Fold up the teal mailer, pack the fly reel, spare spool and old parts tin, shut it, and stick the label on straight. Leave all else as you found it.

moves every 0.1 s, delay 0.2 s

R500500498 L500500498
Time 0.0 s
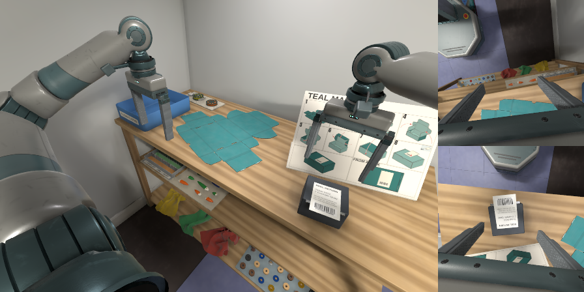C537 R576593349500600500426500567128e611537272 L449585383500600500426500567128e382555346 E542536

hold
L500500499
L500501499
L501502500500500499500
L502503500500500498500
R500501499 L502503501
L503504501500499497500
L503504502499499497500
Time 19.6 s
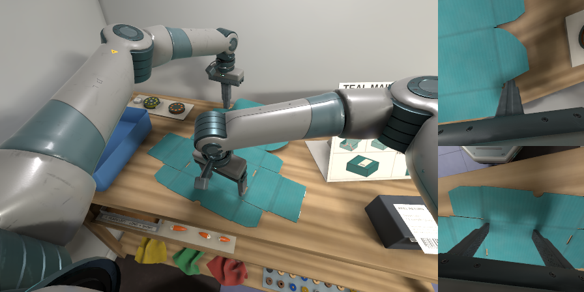C545 R504631338513597522414500552104e580547311 L507618429510599504414507550000e445539360 E524544

L483472466485502485500e456503495
L486487467485502488500e468507497
L490507466482501492500
L494524463479501494500
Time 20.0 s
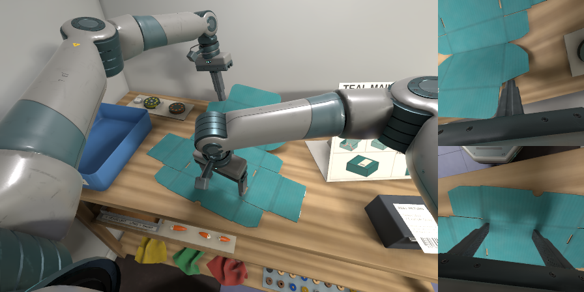C545 R505631338513597522414500552104e580547311 L503606421526596493417526549000e433538360 E524544

L500541461478500496500
L504552462480499496500
L507558465486499497500
L507561467491500498500e492536501
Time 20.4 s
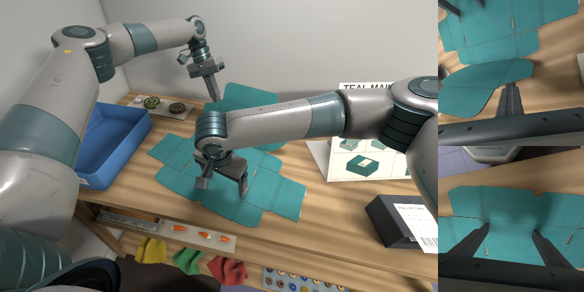C545 R505631338513597522414500552104e580547311 L500610411534590474420542543000e429543360 E524544

L506538476495500496500e485524497
L500508482497499493500
L497484485498499493500
L494470484499499493500
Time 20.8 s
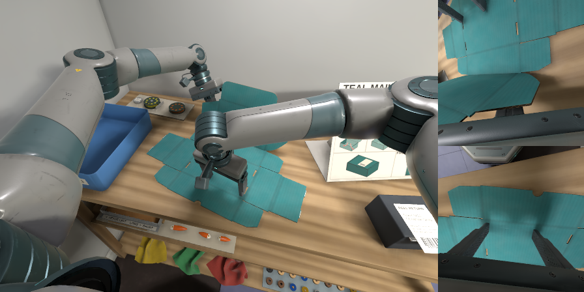C545 R505630338513597522415500552104e580547311 L502626401538585463422551536000e425553359 E524544

L489463479499499494500
L485462472499500495500
L480466464500500495500e450489482
L477473458500500496500e448491479
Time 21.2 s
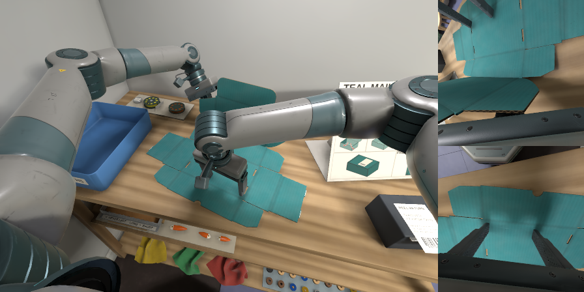C545 R505630338513597522414500552104e580546311 L500618396545581463425557535000e414550356 E524544

L473484453500500496500e442496473
L471496449499500496500e443504471
L470510448499500495500e443511468
L472521452499501496500
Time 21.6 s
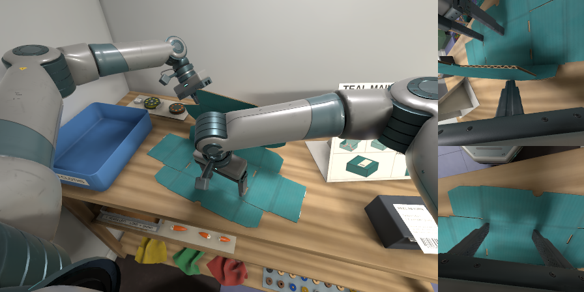C545 R505631338513597522415500552104e580547311 L493610384549579464428560535000e398548349 E524544

L478523463499501498500
L487518479
hold
hold
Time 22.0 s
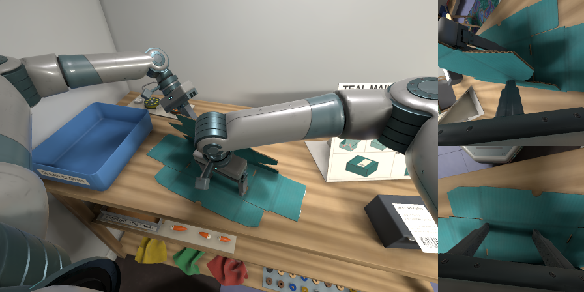C545 R505631338513597522414500552105e580547312 L486615371553576463431564534000e386551342 E524544

hold
hold
hold
L501501500499500501500
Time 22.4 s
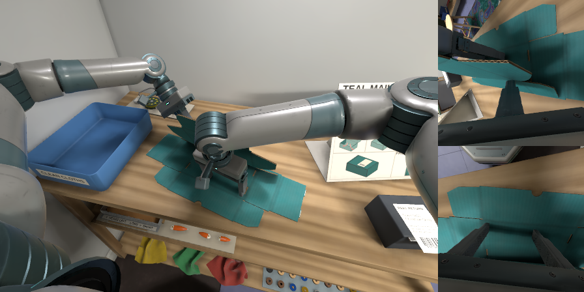C545 R505631338513597522414500552105e580547311 L485616370553576463431564534000e385551342 E524544

L507494512495498503500
L514488527490496505500
L520492545487496507500
L520501557487497507500e566504537
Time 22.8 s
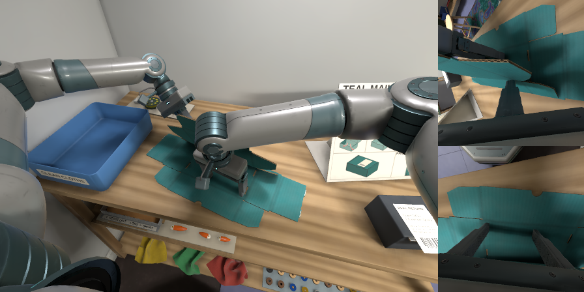C545 R505631338513597522414500552105e580547311 L485615370553576463431564533000e386551342 E524544

L504515559496499504500e551508527
L482527556507500500500e520512510
L465530545517500496500e485513493
L457527532523500494500
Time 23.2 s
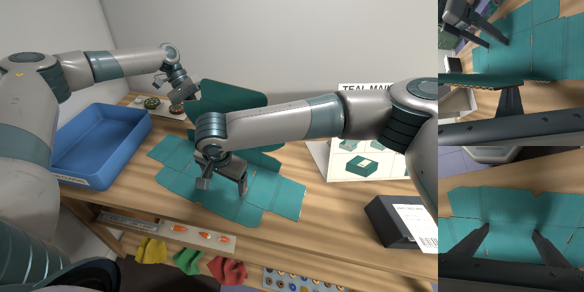C545 R504631338513597522414500552105e580547311 L489615387549575455426563523000e405552353 E524544

L464521511523500494500
L474514490520500495500
L484508474516500495500
L488505466515500495500
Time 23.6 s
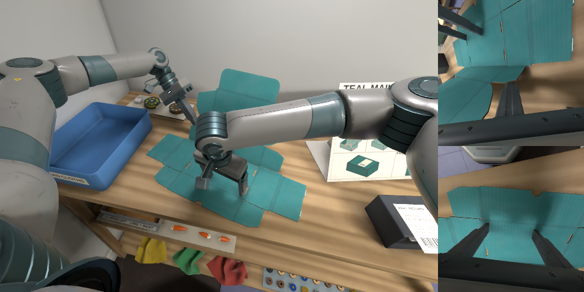C545 R505631338513597522414500552105e580547311 L479622397553579469429561535000e397554349 E524544

L493504456515500494500
L498502449515500493500
L511501447514500493500
L524501451511500493500e473502474
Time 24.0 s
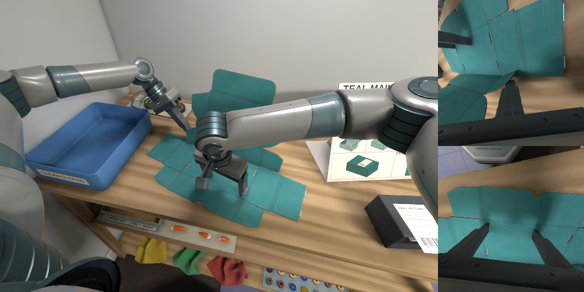C545 R505631338513597522414500552105e581547311 L474624388557580483432558545000e380555338 E524544

L537504463
L544508475503501497500
L544511489
L539512498
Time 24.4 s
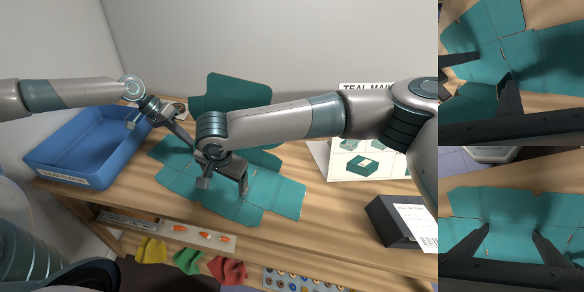C545 R505631338513597522414500552105e581547312 L479624374563578495436556553000e371555329 E524544

L528509503
L515505502
L500493494500499503500
R503512501 L487479485499498507500
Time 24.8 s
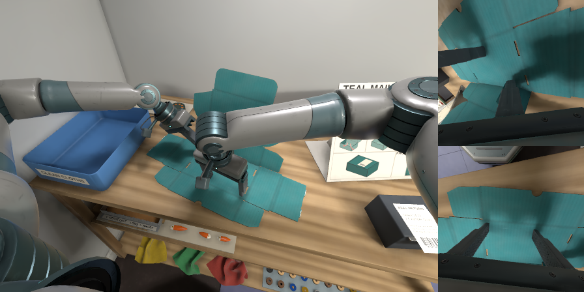C545 R505631338513597522414500552105e580547311 L492627372564577495437556554000e378556336 E524544

R503501501 L475466478498497512500
R502489503501501501460 L465459475497497516510e481477481
R495487524500498512460 L462461468496496519508
R486488548500494526460e531521493 L464467458495496522505
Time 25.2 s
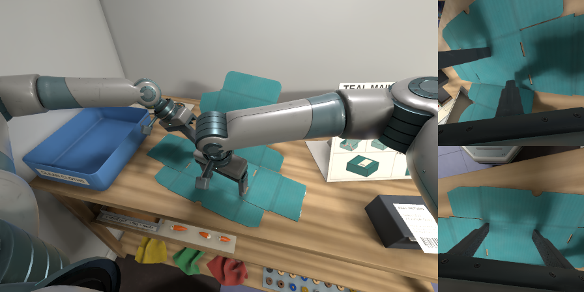C545 R505631338513597522415500552105e581547311 L488621368558581495432552552000e375552333 E524544

R479493569500491538460e540543490 L472478446494496523500
R478498578500490543460e535558489 L479489438494496524509
R484509563501492535472e521557491 L484496434494495525500
R493520540 L486500434494495525505
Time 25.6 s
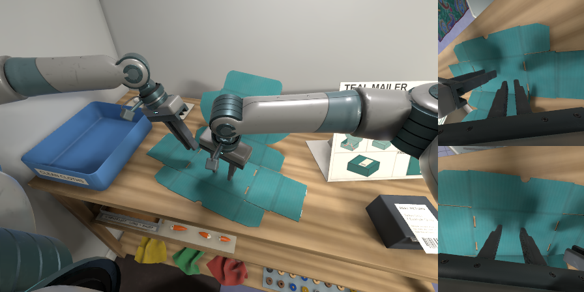C545 R501627351487597520414479547017e593555308 L477611355539592493420538546025e374544331 E524544

R503518524 L492504443495495525500
R512509521 L499510456496495524500
R520505525 L505517470498495524500
R525505529 L509523483500494524500
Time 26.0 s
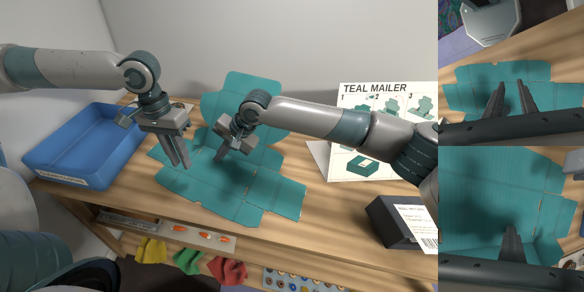C545 R498631365463591519419458542000e597566306 L473611336515598490410518540030e383538338 E524544

R527505530 L514520497500496518500
R527505529 L518513509
R527505529 L520506518500499504500
R525506527e487501505 L520502522
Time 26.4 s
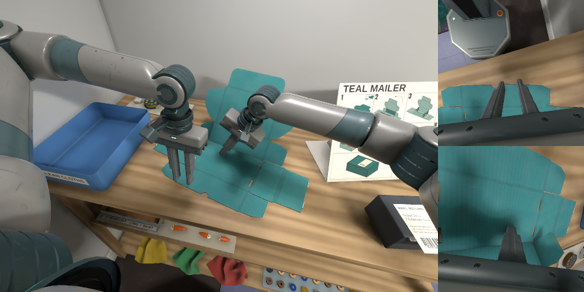C545 R504630374462590519420457542000e598567305 L476617331492599489406497535030e402535349 E524544

R520508521 L516501518
R513511512 L511501511
hold
hold
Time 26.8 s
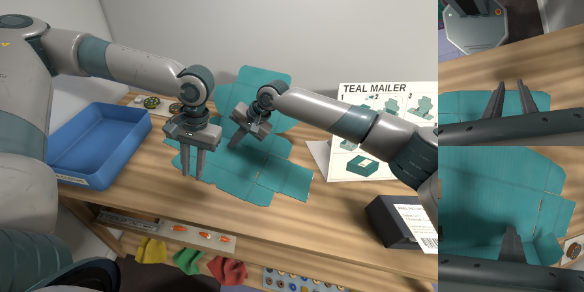C545 R511630381462590520420457542000e597567305 L481617337490599489406495534030e408535352 E524544

R504510501
hold
hold
hold
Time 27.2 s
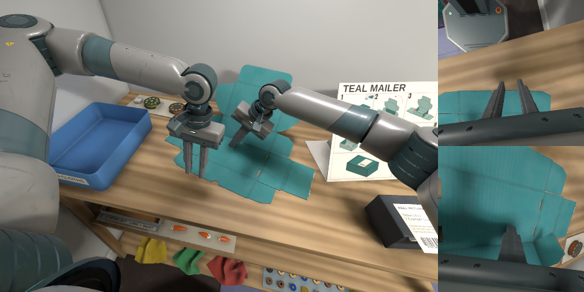C545 R511631382462590520420457542000e597567306 L482617338491599489406495534030e408535352 E524544

hold
hold
L501501500
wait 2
L499519506
L497536510500501501500
L497543510e492524501
L498538507
L501526504
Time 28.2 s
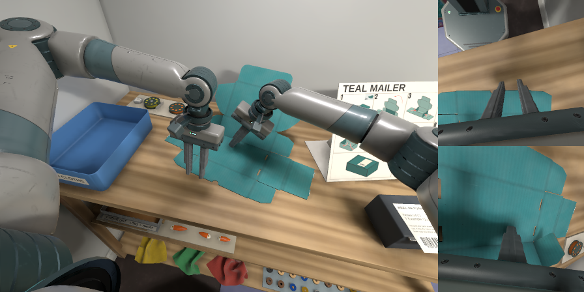C545 R511631383462590520420457542000e597567306 L481623340490599489406494535030e408539353 E524544

L502517503
L505509508
L507504511500500499500
L508501512498499495500
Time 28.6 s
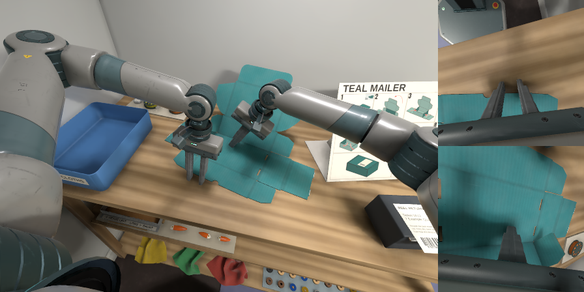C545 R511631383462590520420457542000e597567306 L481631342490599489407494535029e409542354 E524544

L506498510496500489500
L504497509496505483500
L503495508499512479500
L502495507506515480500
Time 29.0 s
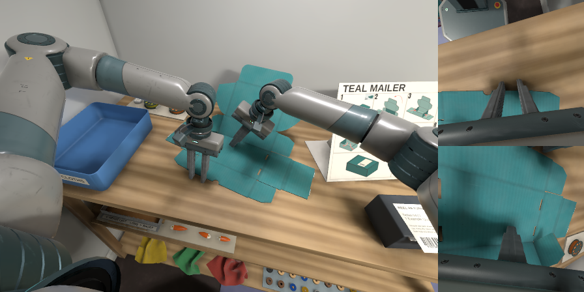C545 R512631383462590520420457542000e597567306 L482631344495599485407501536029e404544352 E524544

L502496506514515483500
L502497504519513486500
L503495503521511488500e465504478
L504491505523510488500
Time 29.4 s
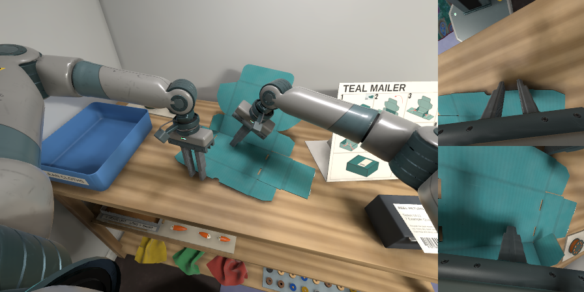C545 R513631383463590521420457542000e597567305 L483630346513599490415516550030e392547346 E524544

L505485507524508488500
L508478511521506490500
L511473516515504492500
L514471522509503493500
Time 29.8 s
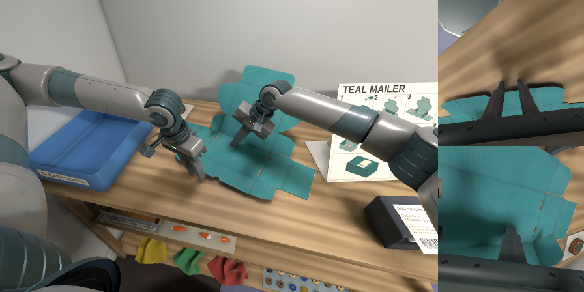C545 R513631384463590521420457542000e597567305 L483629347525596511422513561030e384549341 E524544

L517473529504502493485
L520482534500502490500
L523490537496503488485
L524500537493502485500
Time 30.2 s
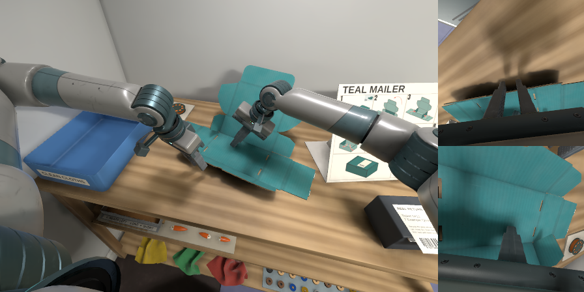C545 R513632384463590522420457542000e597568306 L486621353532593519425513564014e383547340 E524544

L524507536490500483500e492512494
L524515532489498483500
L521520528489497485500
L516517519492498489500
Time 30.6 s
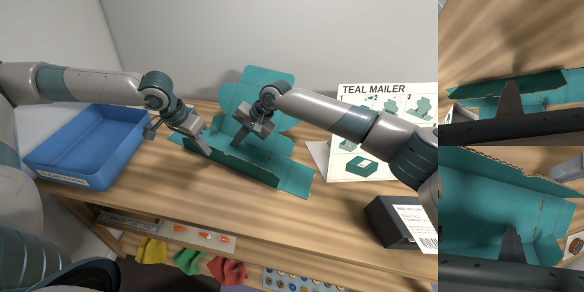C545 R513631384463590521420457542000e597567305 L493620363546588510429529564000e382549339 E524544

hold
L505506503
hold
hold
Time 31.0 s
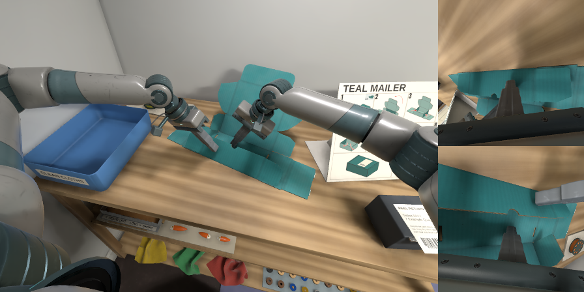C545 R513631383463590521420457542000e598567305 L497623369555583504432542560000e383552339 E524544

hold
hold
hold
hold
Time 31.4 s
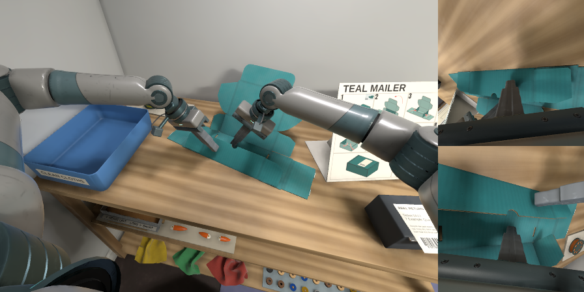C545 R513631384463590521420457542000e598567305 L497624370556583504432543559000e383552340 E524544

L489496500497499501500
L476488501494498502500
L463482502491497503500
L456480500489497504500
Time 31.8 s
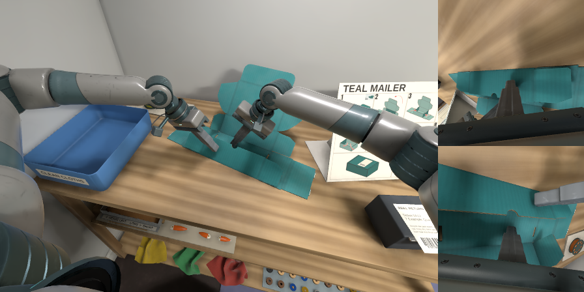C545 R513631384463590521420457542000e597567305 L496623369555583503432543559000e381552338 E524544

L447489493486498506500
L440502485483499508500
L438516485482500510500
L447523492482500511500e492504492
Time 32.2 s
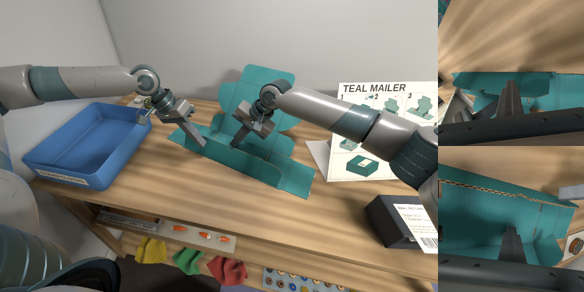C545 R513631383463590521420457542000e597567305 L482618369551586494428547551000e374551332 E524544

L475520514486500508500e514501513
L506512534
L532504543496500502500
L546499540
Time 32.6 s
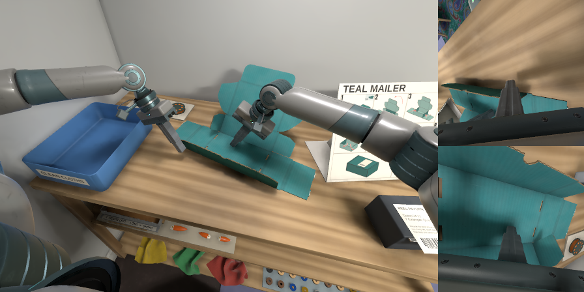C545 R513631383463590521420457542000e598567305 L468624369543588479423548543000e375552333 E524544

L552500524
L554502507
L550505489e526501517
L544508477e516501510
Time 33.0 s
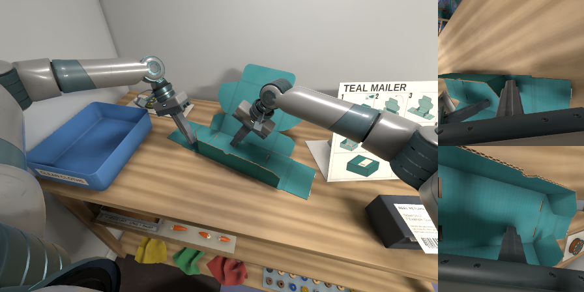C545 R513630383463590521420457542000e597567305 L480624380542588476423548542000e389551344 E524544

L532510469
L521511467
L511509475
L508505486
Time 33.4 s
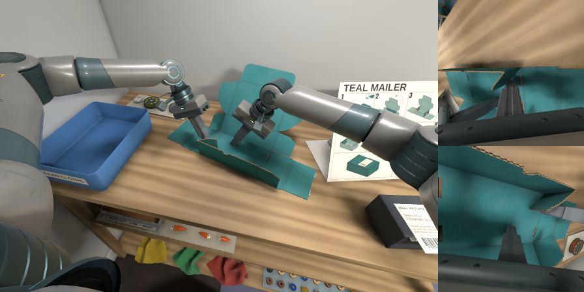C545 R512630383463590521420457542000e597567305 L493626374542588477423548542000e394550347 E524544

L518499498501500501500
R498508495 L533495506502500503500
R498497495 L550495504504500507500
R500484494 L556499499505500510500e557486525
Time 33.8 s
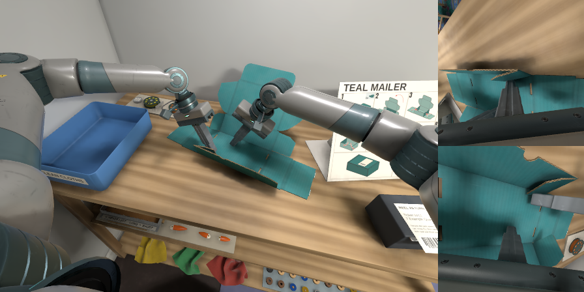C545 R513630383463590521420457542000e598566305 L497627370542588478423547542000e397550349 E524544

R509468489 L545506495505500509500
R521452483 L527513495
R528443475501500499500e525467491 L511519496
R534443470501501498500e530463488 L502521497
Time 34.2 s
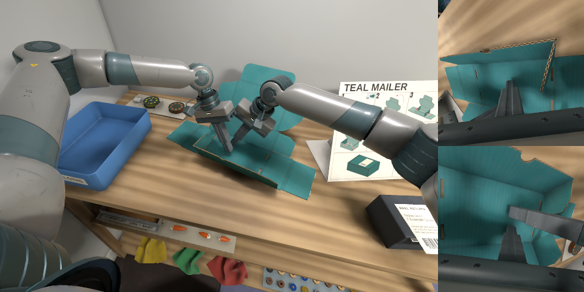C545 R514626381462591520420458543000e600563303 L512627370534592482419539544000e412546355 E524544

R539452459501501494500e534462483 L494515489
R546466449501501490500e538465478 L489507478
R550482439501501487500e538468475 L484506467498500501500
R553492436501501484500 L481506463
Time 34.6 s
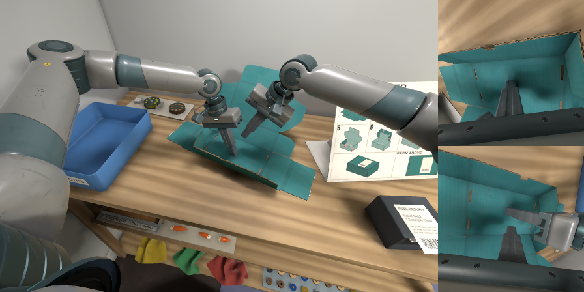C545 R524610373465591521420460543000e613553298 L513631369534593484419537545000e413547355 E524544

R558499441500501483500 L485509470
R564502453500501482500 L490512481
R569507473501502480500
R571511494503502480500e510484489
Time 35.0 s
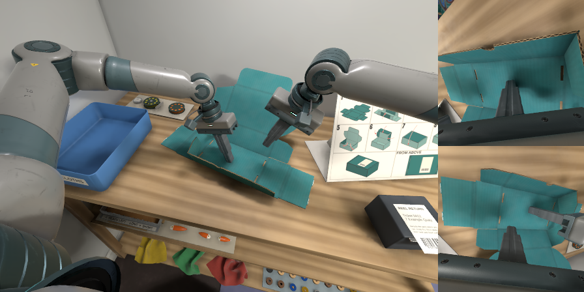C545 R540606355480595522415472544000e627544288 L509630361534593484419538545000e407547353 E524544

R563517518505503480500
R553522537507503482500
R539533547508503483500 L497511494
R527540547508502485500 L497511494
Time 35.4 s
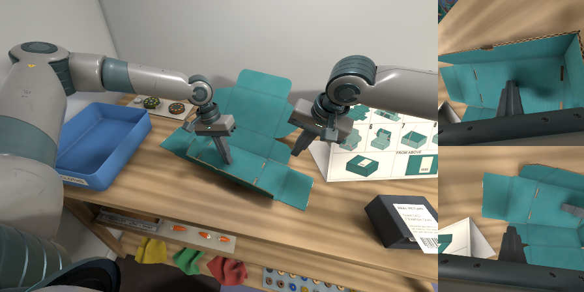C545 R561610353500597526412488545000e630541284 L508631361534593484419538545000e407547353 E524544

R515534534
R508521519504501494500
hold
R501503501
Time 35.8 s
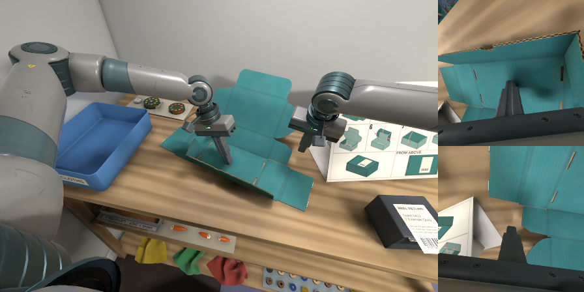C545 R569620366515593532412498547000e625546289 L508631360534592484419538545000e407547353 E524544

R500501500
hold
R500502500499500500500
R499510503489502500500
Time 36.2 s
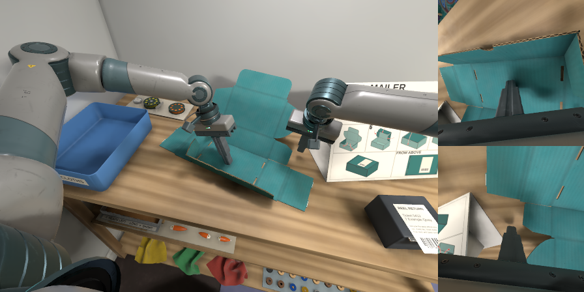C545 R570622368516593534412499547000e625547289 L508631360534593484419538545000e407547353 E524544

R497518506478504499500
R491522510473505501500
R482518513478503505500e445513535
R473510504488501510500e466509521
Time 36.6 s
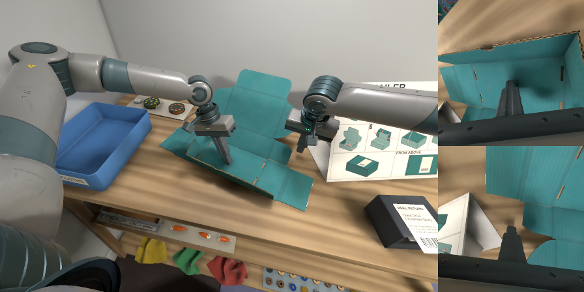C545 R569625369518596521413505549000e616549296 L508631360534593484419538545000e406547353 E524544

R466502483498499512500
R459494463505498514500
R453487451510498514500
R442489452513497515500
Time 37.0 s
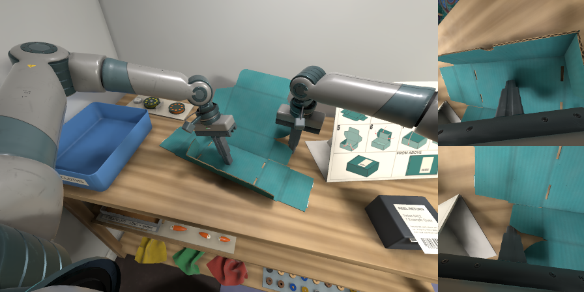C545 R562627369509599507413504550000e614550297 L508631360534593483419538544000e407547353 E524544

R436493468515497517500
R438497488516496518500e503517499
R444503506516495520500
R456509519516495518500
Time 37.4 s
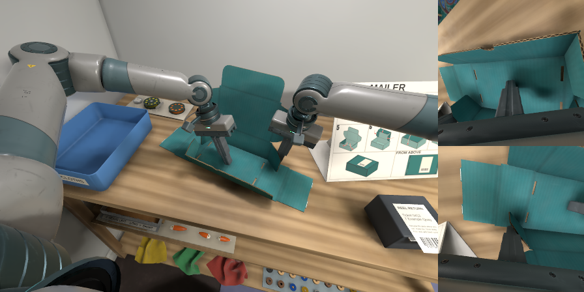C545 R545624357493597521413484546000e621553293 L508631360534593483419538545000e407547353 E524544

R470513527514496513500
R483513526510498508500
R492510517506499504500
R495500504
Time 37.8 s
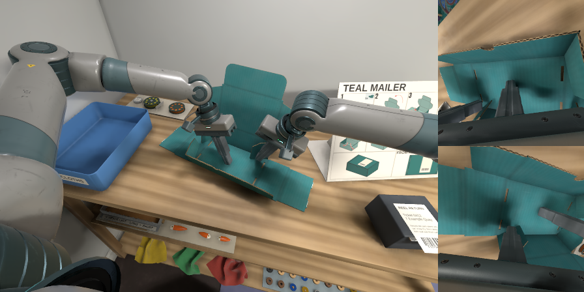C545 R532625362477591534415464539000e622559292 L508631360534593483419538545000e407547353 E524544

R495484489500500500500
R494468480495500501500e494476506
R494456478489500504500 Le497505499
R495452473485500507500
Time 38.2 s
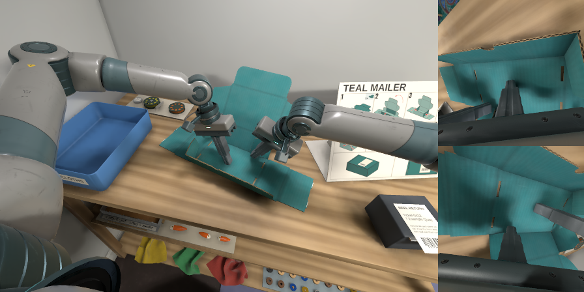C545 R529625364474589538416459536000e621560292 L508631360534593483419538545000e407547353 E524544

R497454463483500507500
R501464448485500504500
R503479435488500500500
R506492427492500497500
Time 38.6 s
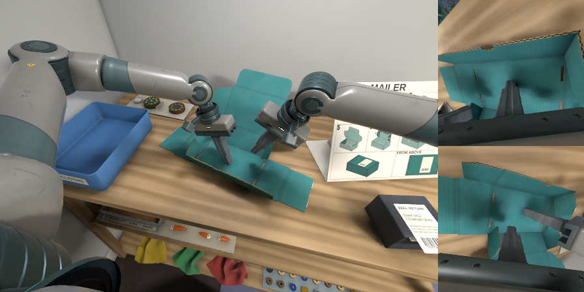C545 R527610355468591525419460543000e623552291 L508631360534593483419538545000e407547353 E524544

R508502423494500495500
R508509423496500494500e509490492
R509517426496500494500e507494494
R508531439497500495500
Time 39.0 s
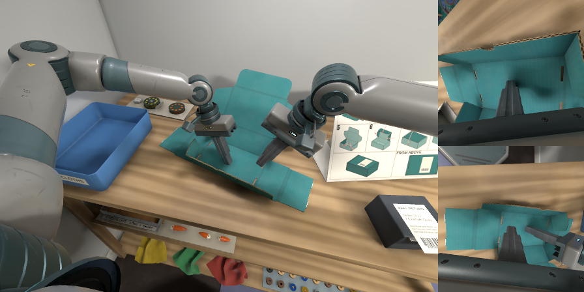C545 R528607337470594518418465546000e628549287 L508631360534593483419538545000e407547353 E524544

R507549461
R507554486
R509541510
R512523526
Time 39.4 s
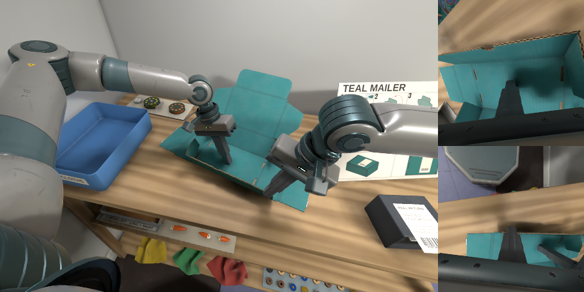C545 R531616317476596515417471547000e632553284 L508631360534593484419538545000e407547354 E524544

R514510535500500501500
R513504541501500502500
R510501549502500504500e491504508
R500500553503500505500e485503514
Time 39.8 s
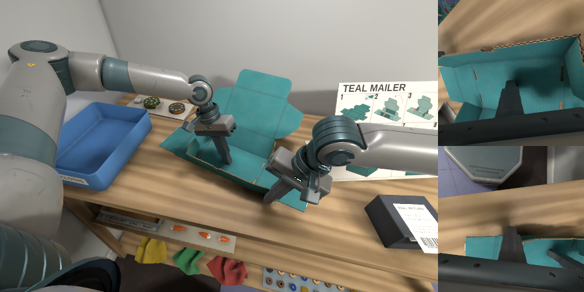C545 R534624324475596514416471547000e633557283 L508631360534593483419538545000e407547354 E524544

R486501551504500507500
R473503543505500508500
R462506531506500509500
R458509518506500508500
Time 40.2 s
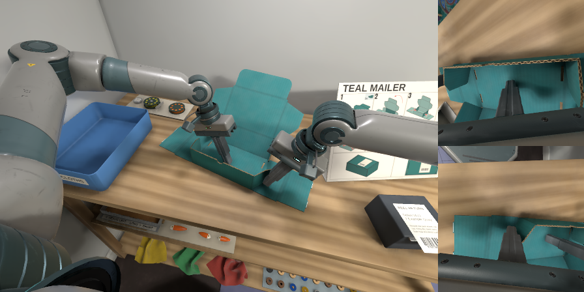C545 R533624339470594516418466546000e629559286 L508631360534593483419538545000e407546353 E524544

R459511504505500507500
R471504500
R489488505501500501500
R506466512499500497500
